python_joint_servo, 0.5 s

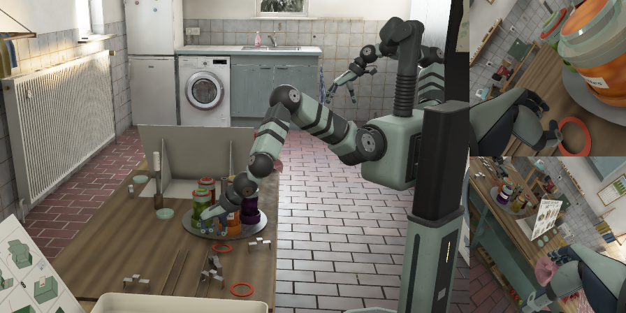R joints 154 40 81 118 57 -36 -39, 353 -58 333, 0 -1 -100, 63 78 -1, 81, tips 13 -10 103, 18 89 104, 3 90 105, -11 90 102. L joints 151 45 -88 98 -52 2 -27, 215 674 53, 1 1 -100, -80 -60 -1, 11, tips 14 -22 90, 14 -56 92, 5 -37 62, -8 -34 55. Torso joints 635. Base. Camera -816 1450 720, 73 -61 -31, -64 -77 0
right.servo_j([2.696, 0.700, 1.413, 2.063, 1.003, -0.633, -0.688])
right.gripper.move(0.081)
right.move_thumb(0.013, -0.010, 0.103)
right.move_index(0.018, 0.089, 0.104)
right.move_middle(0.003, 0.090, 0.105)
right.move_ring(-0.011, 0.090, 0.102)
left.servo_j([2.633, 0.783, -1.531, 1.716, -0.905, 0.029, -0.478])
left.gripper.move(0.011)
left.move_thumb(0.014, -0.022, 0.090)
left.move_index(0.014, -0.056, 0.092)
left.move_middle(0.005, -0.037, 0.062)
left.move_ring(-0.008, -0.034, 0.055)
torso.move(0.635)
base.move(0.000, 0.000, 0.000)

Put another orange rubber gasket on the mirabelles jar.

right.servo_j([2.695, 0.698, 1.414, 2.062, 1.003, -0.633, -0.687])
left.servo_j([2.624, 0.806, -1.518, 1.705, -0.899, 0.035, -0.488])
left.gripper.move(0.012)
left.move_ring(-0.008, -0.034, 0.054)
